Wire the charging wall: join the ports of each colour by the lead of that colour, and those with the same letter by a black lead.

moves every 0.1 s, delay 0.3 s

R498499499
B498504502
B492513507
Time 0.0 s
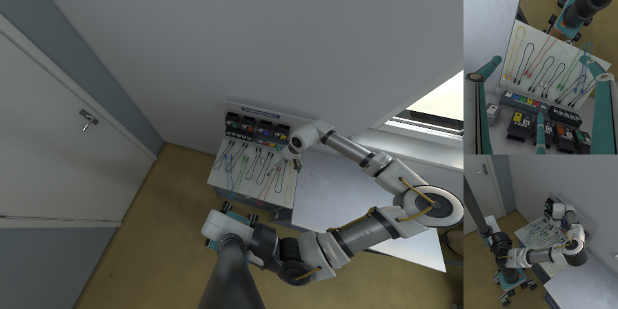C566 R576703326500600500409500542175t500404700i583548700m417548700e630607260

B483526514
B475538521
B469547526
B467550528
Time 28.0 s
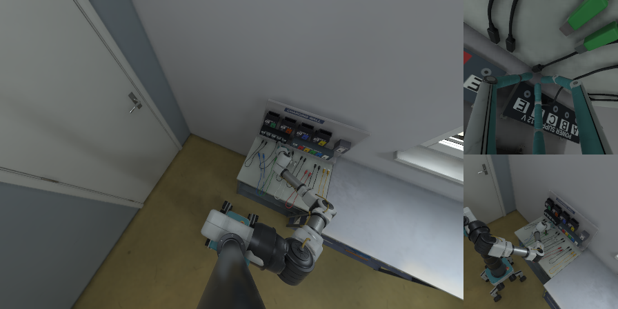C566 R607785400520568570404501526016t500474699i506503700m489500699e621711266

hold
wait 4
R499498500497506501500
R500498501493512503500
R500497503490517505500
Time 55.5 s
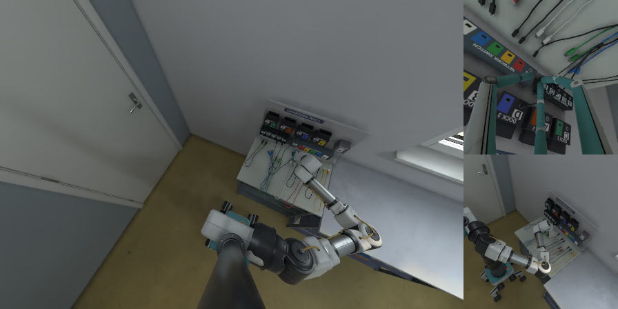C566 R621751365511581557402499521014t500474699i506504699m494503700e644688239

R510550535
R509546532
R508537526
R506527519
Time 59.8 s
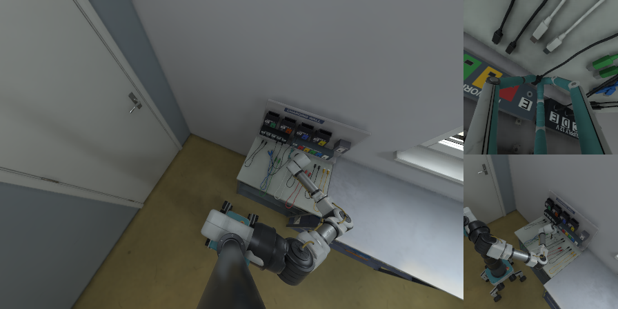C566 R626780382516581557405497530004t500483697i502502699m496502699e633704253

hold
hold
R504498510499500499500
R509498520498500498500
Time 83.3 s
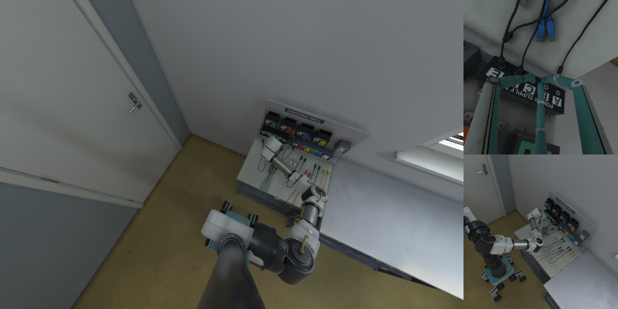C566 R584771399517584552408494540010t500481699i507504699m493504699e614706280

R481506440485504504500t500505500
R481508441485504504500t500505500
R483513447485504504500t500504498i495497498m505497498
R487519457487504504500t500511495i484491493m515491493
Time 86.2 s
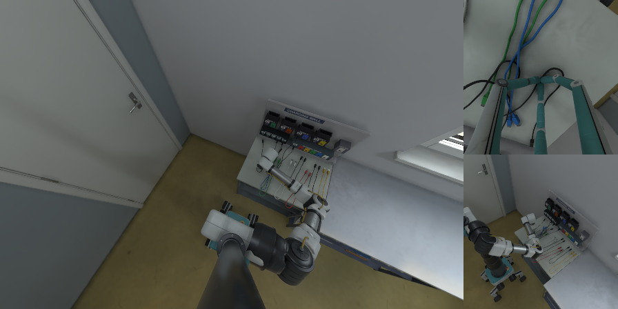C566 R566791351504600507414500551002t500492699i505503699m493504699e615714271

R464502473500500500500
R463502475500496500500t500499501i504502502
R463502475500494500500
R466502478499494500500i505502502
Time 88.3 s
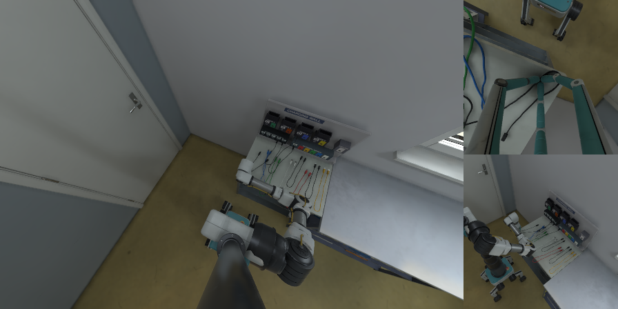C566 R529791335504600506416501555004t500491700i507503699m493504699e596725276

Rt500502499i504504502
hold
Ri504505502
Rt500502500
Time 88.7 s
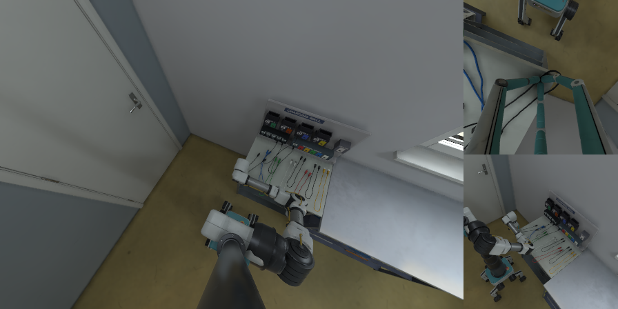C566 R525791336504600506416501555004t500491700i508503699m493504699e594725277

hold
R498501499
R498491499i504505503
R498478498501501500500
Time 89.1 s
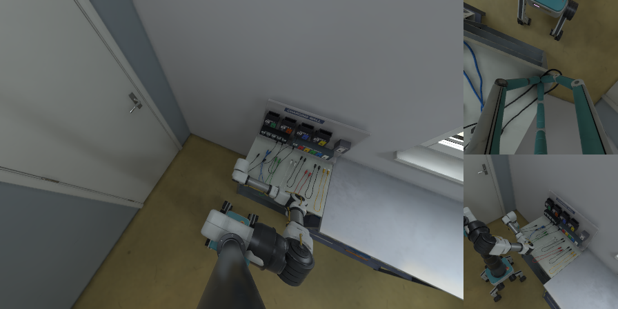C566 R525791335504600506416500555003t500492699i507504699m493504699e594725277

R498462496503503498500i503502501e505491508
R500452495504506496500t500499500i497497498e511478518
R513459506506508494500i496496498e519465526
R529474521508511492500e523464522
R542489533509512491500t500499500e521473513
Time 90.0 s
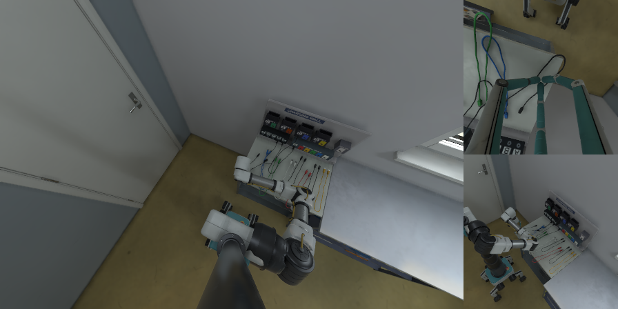C566 R536775342516598515425502566004t500492699i507505700m493504699e603712284

R547498540510512491500
R544503538509511492500
R539510535507509493500
R529516527505506495500e499497503
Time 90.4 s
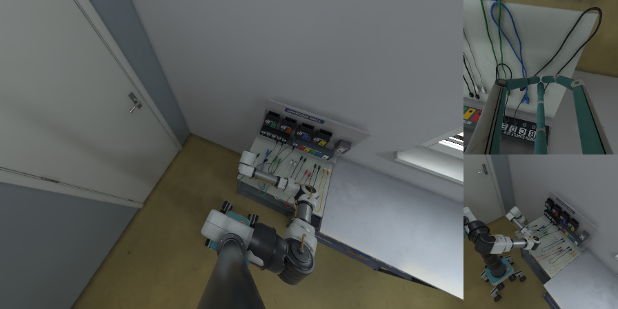C566 R551773354528594521435502576004t500492699i507505700m493504699e605710285

R518518519
R508514510
hold
hold
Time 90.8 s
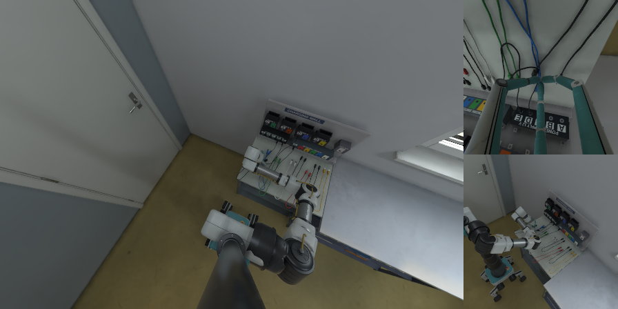C566 R567777368538589525445500583004t500492699i507505700m493504699e605708286

hold
Rt500488500i498498500m501499500
Rt500484500
Rt500485500i499499500
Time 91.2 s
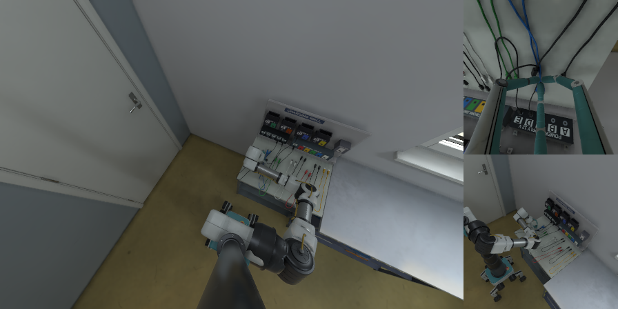C566 R569780370539588526445500583004t500492699i507505700m493504699e605708286

Rm501500500
hold
hold
hold
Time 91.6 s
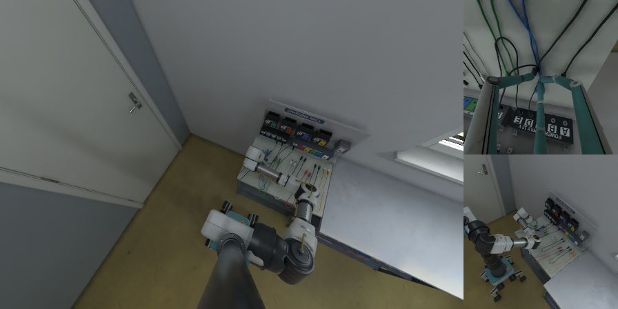C566 R568780370539588526445500583012t500476700i506503700m494503700e605708286

hold
hold
Rt500493500
hold
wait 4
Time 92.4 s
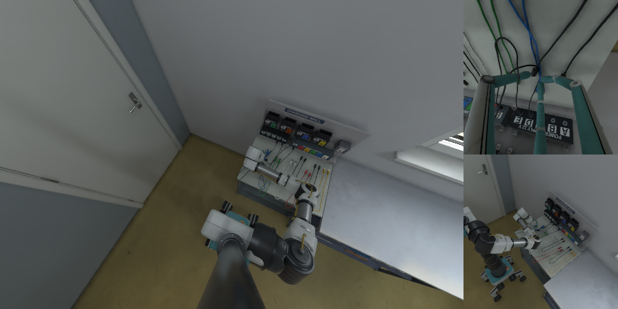C566 R568780370539588526445500583019t500466700i506503700m494503700e605708286

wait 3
R508503504499497501500
R517507509497495503500
R526510513496493504500
R527512514496493505500
R520515511498494504500
R511517506
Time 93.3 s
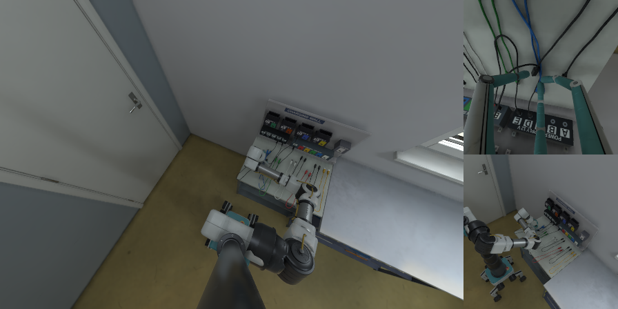C566 R571781371537589526443500582019t500466700i506503700m494503700e606708286

R501516500500498501500
R496512496
R491507494
R488503492
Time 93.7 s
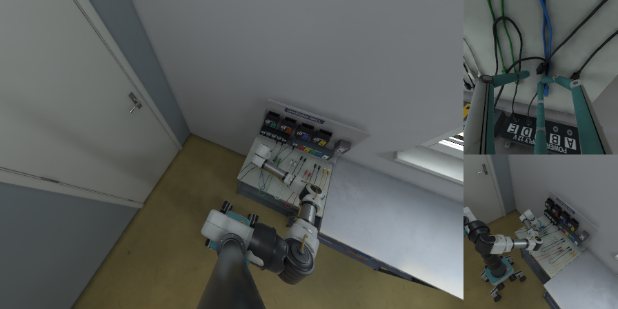C566 R578787375531592525437500578019t500466700i506503700m494503700e609707284

R487500491
R488499491
R491498493
hold
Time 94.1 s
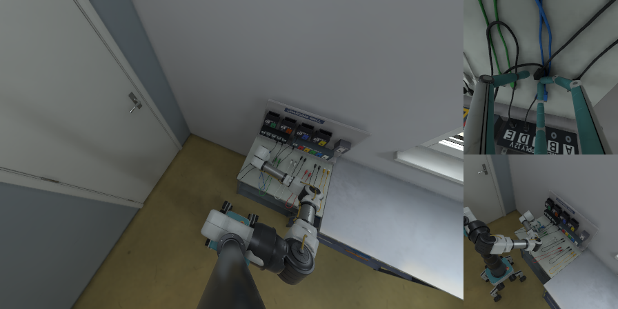C566 R576790373531592525437500577018t500466700i504503699m493503700e608709283

hold
hold
hold
hold
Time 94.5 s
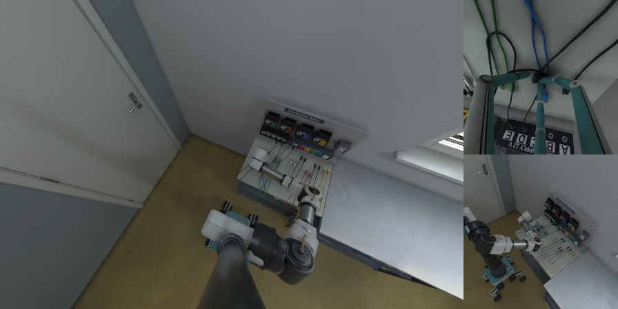C566 R573790371531592525436500577018t500466700i504503699m493503700e608709283

R497500499
R496501498
hold
hold
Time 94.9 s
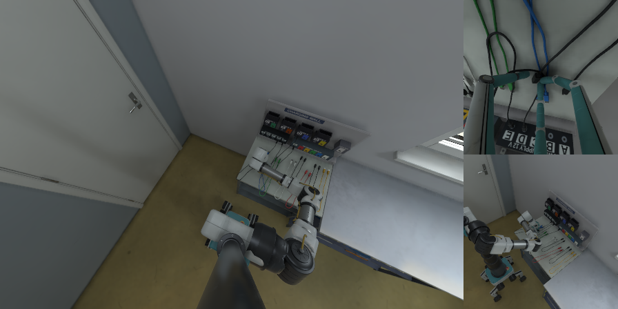C566 R573790371531592525436500577018t500466700i504503699m493503700e608709283

hold
hold
Rt500505500i498498501m506498500
hold
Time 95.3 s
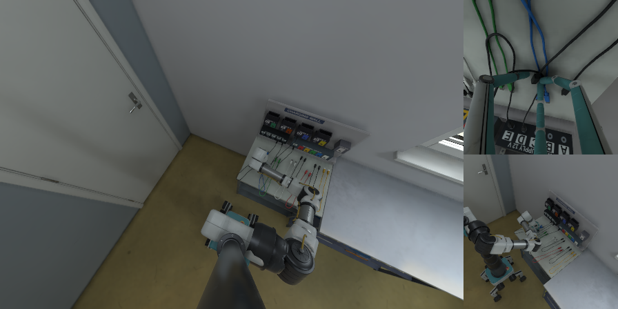C566 R573790371531592525436500577017t500466700i503502699m493503700e608710283

Rt500505500i497498501m507497499
Rt500505500i496498500m508497498
Rt500505500
Rt500505500
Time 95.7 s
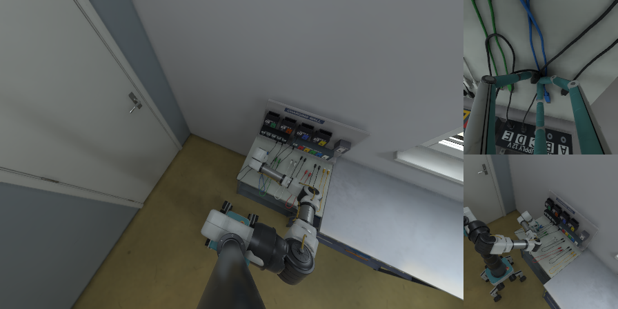C566 R573790371531592525436500577013t500471700i502500700m493502701e608710283

Rt500508498i488494495m516494494
Rt500527490i466482479m538480478
Rt500543480i448471460m556470458
Rt500547477i443468452m561468450
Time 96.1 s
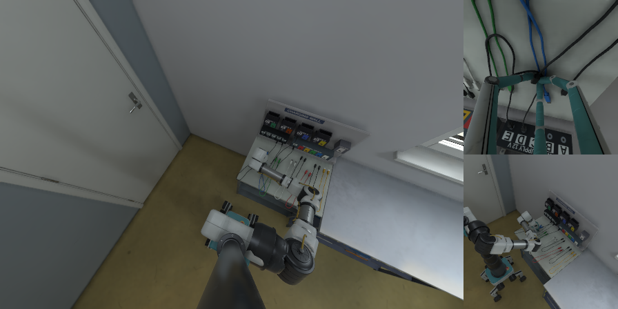C566 R573790371531592525436500577009t500476700i502500700m493501702e608710283

Ri445468453
Rt500543479
Ri453466456
Rt500541481i459465459
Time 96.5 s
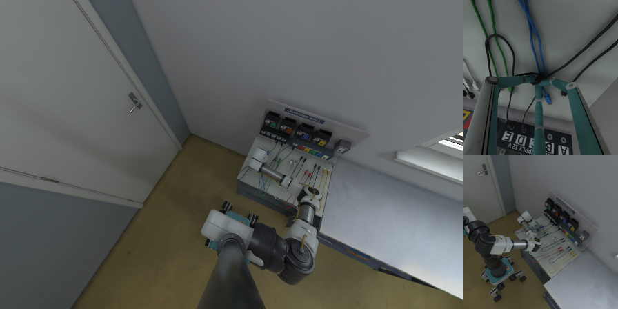C566 R573790371531592525437500577011t500483696i492502697m489498701e608710283

Rt500514494i481479478m555494464
Rt500502503i502491503m522505494
Rt500503502i501491501m522505493
Rt500504500i499489496m524504488
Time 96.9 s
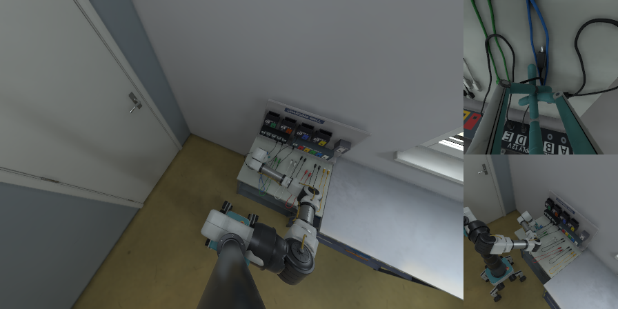C566 R573790371531592525437500577060t500519679i454483669m525468674e608710283

Rt500503500i500489495m524504486
Rt500499502i504492499m519506491
Rt500493506i511496506m512510498
Rt500486509i518499511m505514504
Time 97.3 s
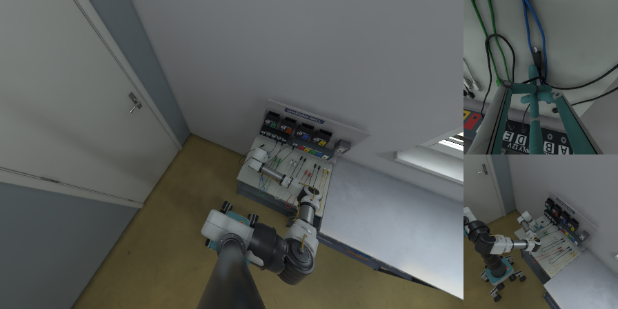C566 R573790371531592525437500577057t500520682i455485675m524469680e608710283

Rt500485509i519500512m503515505
Rt500491505i511496505m510512499
Rt500497502i504492499m516508493
Rt500501499i500489494m521505488
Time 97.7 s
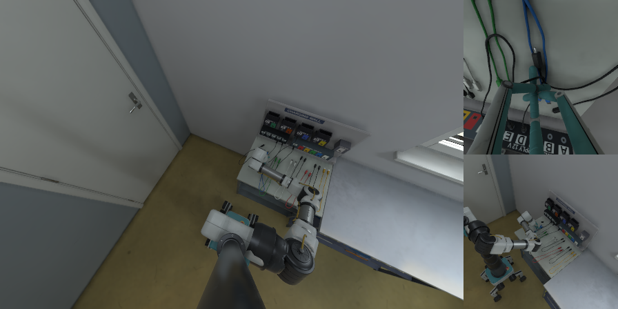C566 R573790371531592525437500577050t500517685i460488679m520471684e608710283

Rt500504497i497487492m524503485
Rt500507495i494486489m527501481
Rt500508495i493486490m528501481
Rt500507496i495487492m527501483
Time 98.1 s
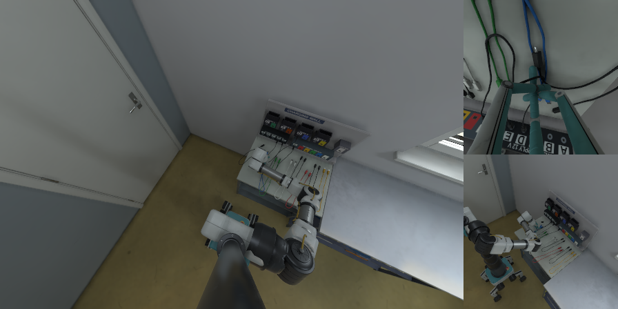C566 R573790371531592525437500577053t500518684i459487677m522470682e608710283

Rt500506497m526502484
hold
hold
Rt500501500i500495498m517499489
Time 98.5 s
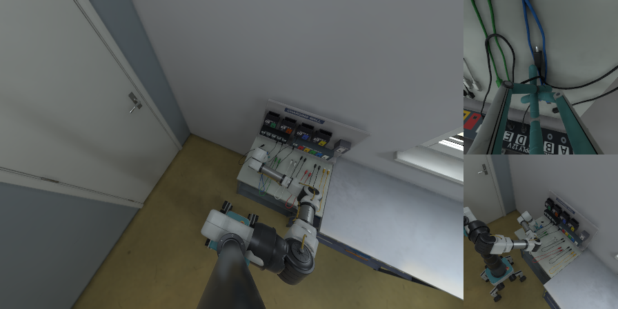C566 R573790371531592525437500577057t500520682i456485675m524470680e608710283

Rt500481509i525510514m492512506
Rt500457516i553524523m460531518
Rt500454516i560527523m450537519
Rt500463510i551520513m461533511
Rt500476503i527510503m486524503
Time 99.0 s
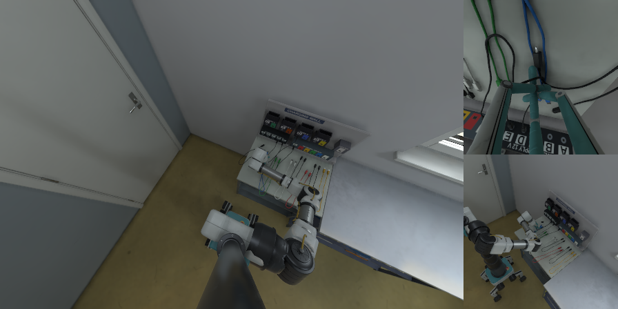C566 R573790371531592525437500577024t500506690i476496686m508476688e608710283

Rt500484501i516506501
Ri512504502
Rt500496501i512504502
Rt500500501i512504502
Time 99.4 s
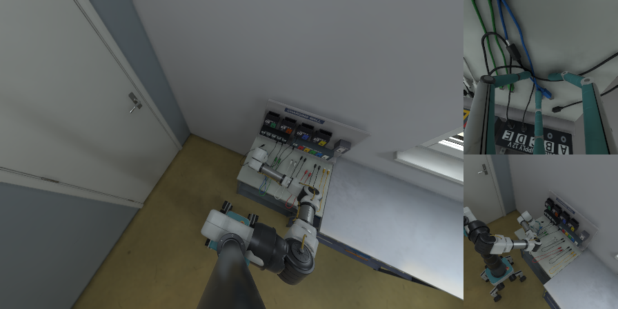C566 R573790371531592526437500577049t500464699i522514698m473514699e608710283

Rt500502500i512505502
Rt500503500i513504503
Rt500504500i513504503
Rt500504500
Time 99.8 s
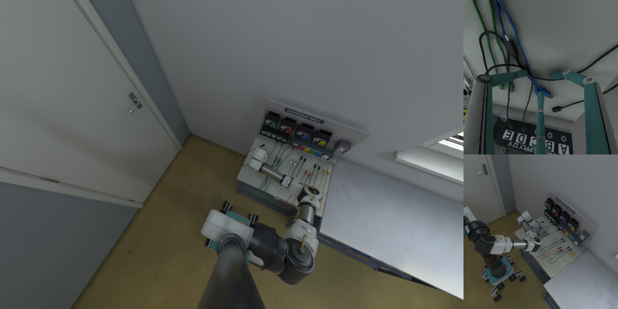C566 R573789371531592526437500577052t500461700i524515698m473515699e608709283

Rt500504499i513505503
Rt500504499i514505503
Ri514505504
Rt500502500i515505504
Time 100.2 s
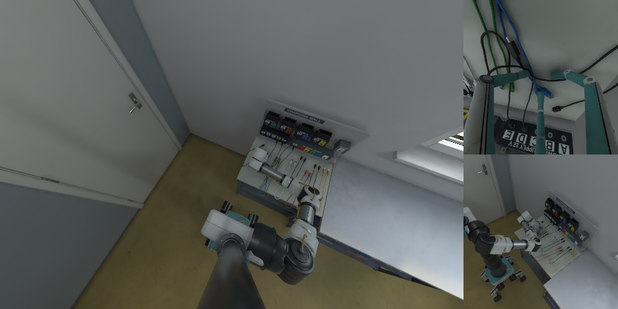C566 R573789371531592526437499577050t500466700i525515698m473515699e608709283

hold
Ri516505503
hold
Ri517506503
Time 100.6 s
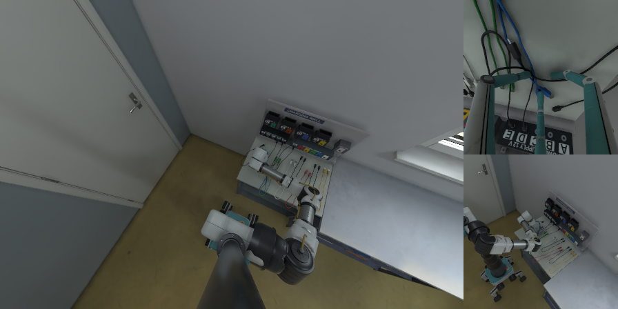C566 R573789371530592526437499577048t500469699i525515699m473515699e608709283

hold
Rt500499500i517506504
Ri518506504
hold
Ri518507503
Ri519507503
hold
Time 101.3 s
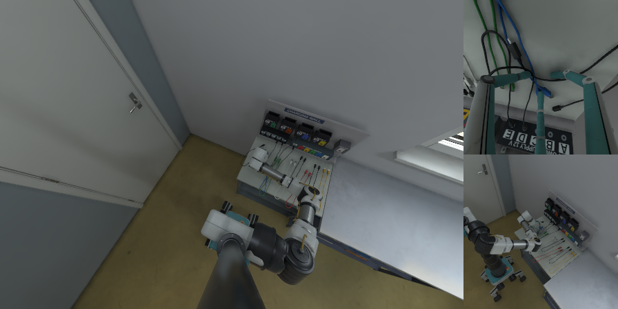C566 R573789371530592526437499577049t500469699i526515699m473515699e608709283

hold
R498504498t500505500i501501500m515492501
Ri485492501
Ri486492502m516491500
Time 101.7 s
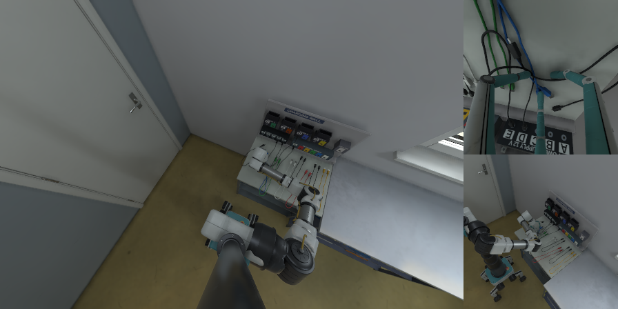C566 R573789372530592526437499577049t500468699i526515700m473515699e608709283

Rm510494499
Ri495496500
Ri494496500
Ri493496500
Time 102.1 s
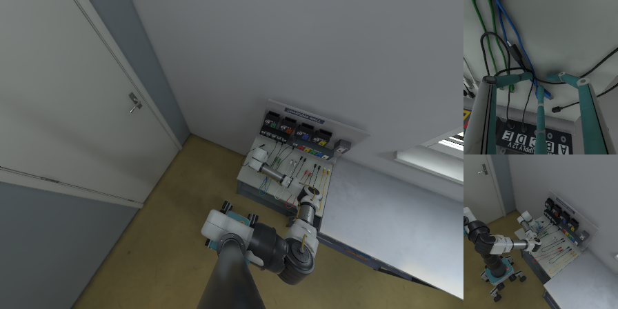C566 R573790371530592525437500577023t500473699i512508701m490506700e608710283

hold
hold
hold
R499492501e503494503
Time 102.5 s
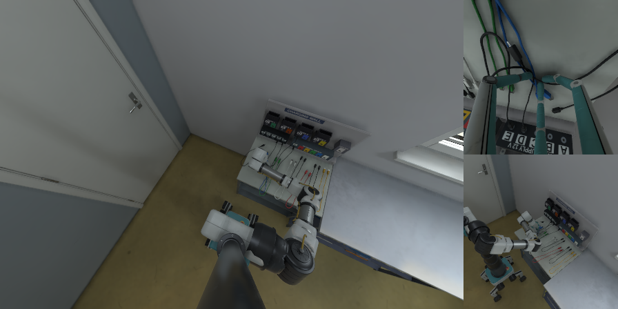C566 R573790371531592525437500577017t500473699i507505702m492504700e608710283

R498484502
R498477504
R497477503i498499499
R498483502
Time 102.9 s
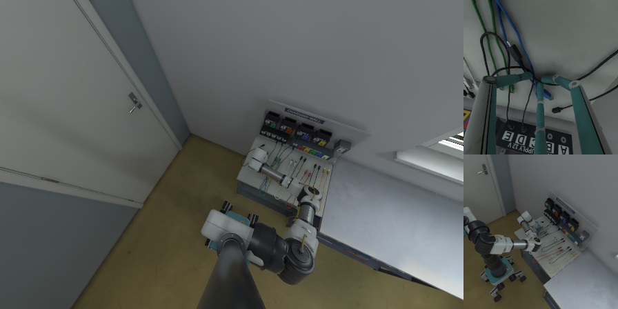C566 R573790371531592525437500577016t500473699i506504702m492504700e608709283

hold
R499496500
hold
hold
